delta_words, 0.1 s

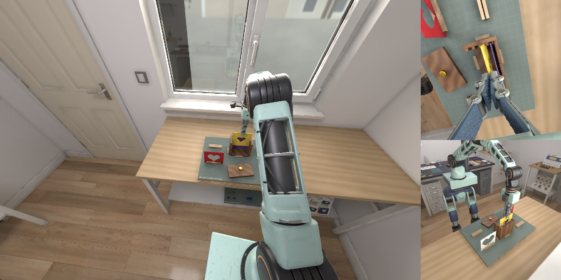R 197 570 626, 0 100 0, 10 0 99, 1. Base. Camera 767, 0 71 70, 100 0 0

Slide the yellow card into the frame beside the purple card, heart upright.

R right 1 down 29 tipaway 0 close 1 B500500500
